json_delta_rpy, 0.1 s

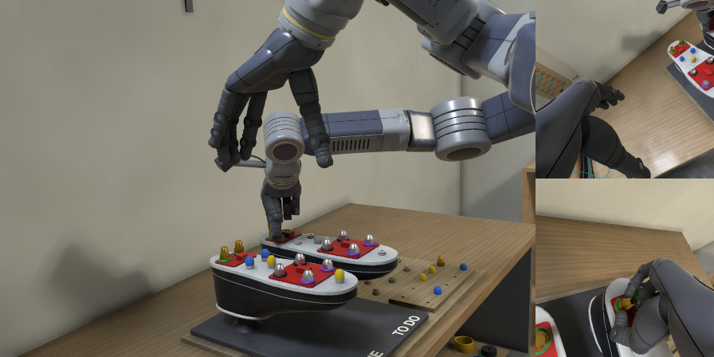R 672 -47 151, 0 0 -100, 71 -71 0, 11, tips 18 28 107, 18 65 108, 6 43 66, -10 41 59, -22 40 53. L 393 267 380, 0 0 -100, -100 0 0, 96, tips 15 12 123, 21 -106 124, 4 -106 125, -13 -107 122, -28 -104 102. Base. Camera 3 747 482, 64 -74 -20, -77 -64 -6

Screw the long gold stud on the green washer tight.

{"right": {"position": {"x": 0.4, "y": 1.4, "z": 2.1}, "rotation": {"roll": 0.0, "pitch": 0.0, "yaw": 1.8}, "middle": {"middle_x": 0.0, "middle_y": 0.7, "middle_z": 2.7}, "little": {"little_x": 0.1, "little_y": -0.2, "little_z": -0.9}}}
